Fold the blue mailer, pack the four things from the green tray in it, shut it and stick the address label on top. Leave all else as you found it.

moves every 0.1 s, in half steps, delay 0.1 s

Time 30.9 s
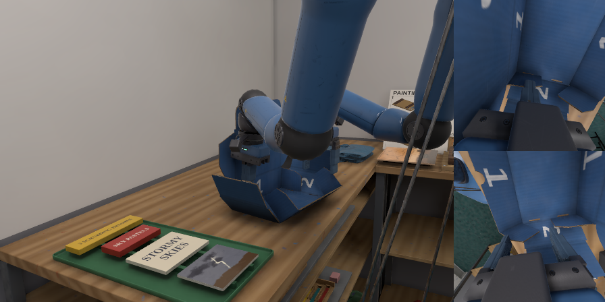C512 R566578528500600500423500564081e612537463 L512582497491599507576511436000e533530415

R455510530
R455518530
R463524527
R471528520
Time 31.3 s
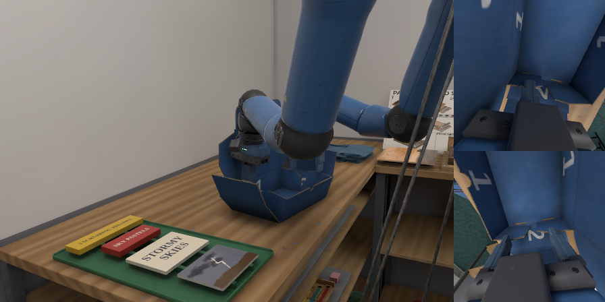C512 R557580534501600500423501564080e605535471 L512582497491599508576512436000e533530415

R484530510
R496530501
R501528497
hold
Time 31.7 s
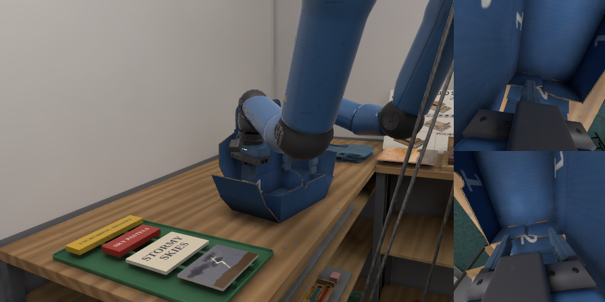C512 R554582537501600500423500564078e602534474 L512582497491599508576512436000e533530415

hold
L501498497
L505476496
R502528495 L508438497
